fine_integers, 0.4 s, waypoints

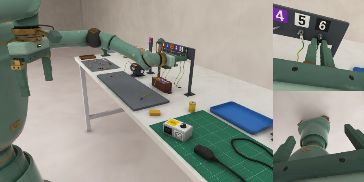R 386 -142 215, 0 0 -100, 0 -100 0, 110. L 848 373 176, 84 55 -6, 55 -84 0, 10. Base. Camera 719 -647 416, -10 92 -38, 99 10 0
38608,-14247,21535,31398,25,27,11000,84770,37261,17636,-19578,-5814,-18365,976,0,0,0

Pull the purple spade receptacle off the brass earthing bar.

38615,-14244,21535,31398,26,25,11000,84333,37031,17529,-19689,-5836,-18273,1733,1,1,0
